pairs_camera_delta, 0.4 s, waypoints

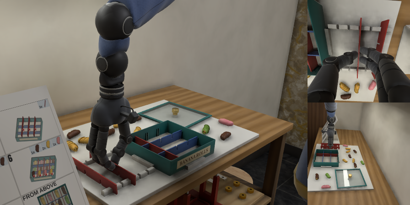R -112 149 992, -5 94 34, -69 22 -69, 2, tips 0 -13 176, 15 12 178, -15 12 178. Base. Camera 533, 5 -94 -34

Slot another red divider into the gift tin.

position x=+0 y=+3 z=+1 grip=-2 thumb thumb_x=+0 thumb_y=+13 thumb_z=-5 index index_x=+0 index_y=-11 index_z=-4 middle middle_x=+0 middle_y=-10 middle_z=-3 | base forward=+0 left=+0 turn_left=+0.0
